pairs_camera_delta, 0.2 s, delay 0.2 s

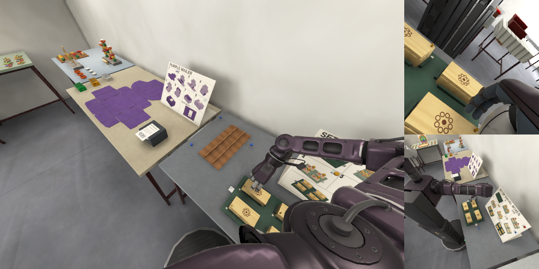R 236 204 560, 0 65 76, -75 50 -43, 43, tips 13 11 105, 20 66 105, 5 67 105, -8 34 56, -18 33 50. Base. Camera 646, 0 -66 -75

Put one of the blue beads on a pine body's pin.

position x=+7 y=-56 z=+32 rotation rx=+0.0 ry=+17.8 rz=+20.6 grip=-18 thumb thumb_x=+0 thumb_y=+8 thumb_z=+0 index index_x=+0 index_y=-9 index_z=+0 middle middle_x=+0 middle_y=-9 middle_z=+0 ring ring_x=+0 ring_y=+0 ring_z=+0 little little_x=+0 little_y=+0 little_z=-1 | base forward=+0 left=+0 turn_left=+0.0
